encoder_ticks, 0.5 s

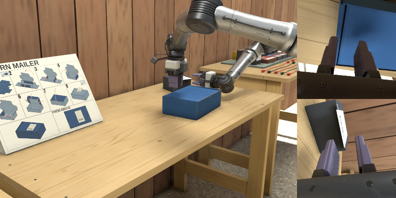R joints 85 35 -125 98 -19 -80 38, 654 -228 86, 99 -16 0, 0 0 100, 30. L joints 110 25 -124 87 111 -67 50, 585 142 138, 0 0 -100, -5 -100 0, 30. Torso joints 250. Camera -43 1379 451, 51 -82 -26, -85 -52 0
3019,2449,624,3168,1830,1140,2475,30,3294,2327,639,3037,3308,1290,2612,30,250

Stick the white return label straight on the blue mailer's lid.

3006,2435,630,3120,1829,1169,2486,30,3292,2331,641,3037,3304,1289,2624,30,250
